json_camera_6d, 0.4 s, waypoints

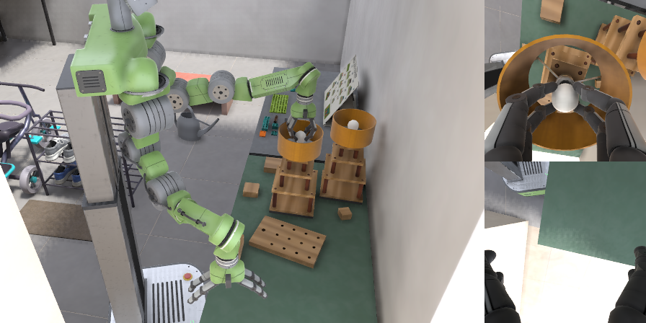R -41 379 1190, -1 81 59, 100 -5 8, 126, tips 19 -101 127, 18 102 129, -18 102 129, -18 -102 129. L 227 -101 1639, -1 81 59, 100 -1 3, 22, tips 19 18 145, 18 -19 146, -18 -20 146, -18 20 146. Base. Camera 1228, 1 -81 -59
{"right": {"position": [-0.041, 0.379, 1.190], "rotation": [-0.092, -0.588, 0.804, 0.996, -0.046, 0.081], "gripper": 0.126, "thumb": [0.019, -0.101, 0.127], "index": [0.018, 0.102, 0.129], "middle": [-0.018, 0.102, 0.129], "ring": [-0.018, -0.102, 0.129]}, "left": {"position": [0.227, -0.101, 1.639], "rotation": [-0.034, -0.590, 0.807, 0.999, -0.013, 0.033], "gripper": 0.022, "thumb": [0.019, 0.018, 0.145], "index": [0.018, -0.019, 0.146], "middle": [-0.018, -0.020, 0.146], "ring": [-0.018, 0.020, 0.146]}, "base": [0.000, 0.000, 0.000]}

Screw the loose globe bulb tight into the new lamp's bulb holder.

{"right": {"position": [-0.041, 0.379, 1.190], "rotation": [-0.092, -0.588, 0.803, 0.996, -0.046, 0.081], "gripper": 0.126, "thumb": [0.019, -0.101, 0.127], "index": [0.018, 0.102, 0.128], "middle": [-0.018, 0.102, 0.129], "ring": [-0.018, -0.102, 0.129]}, "left": {"position": [0.227, -0.099, 1.640], "rotation": [0.729, -0.398, 0.557, 0.685, 0.437, -0.583], "gripper": 0.007, "thumb": [0.018, -0.002, 0.137], "index": [0.018, 0.010, 0.131], "middle": [-0.018, 0.010, 0.131], "ring": [-0.018, -0.013, 0.130]}, "base": [0.000, 0.000, 0.000]}
